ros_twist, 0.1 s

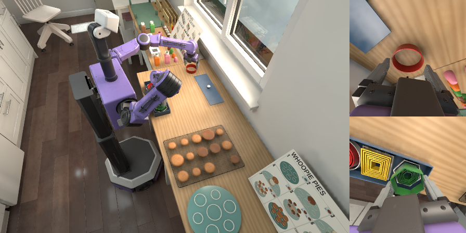R 298 -56 934, 0 0 -100, 35 -94 0, 79. L 698 203 902, 18 13 -98, -58 81 0, 94. Base. Camera -15 -883 1928, 28 53 -80, 89 -46 0

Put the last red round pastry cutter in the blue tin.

right_twist: {linear: {x: -0.004, y: 0.001, z: -0.046}, angular: {x: 0.00, y: 0.00, z: 0.00}}
right_gripper: {position: 0.066}
left_twist: {linear: {x: 0.000, y: -0.001, z: -0.012}, angular: {x: 0.00, y: 0.00, z: 0.00}}
left_gripper: {position: 0.094}
cmd_vel: {linear: {x: 0.000, y: 0.000}, angular: {z: 0.00}}
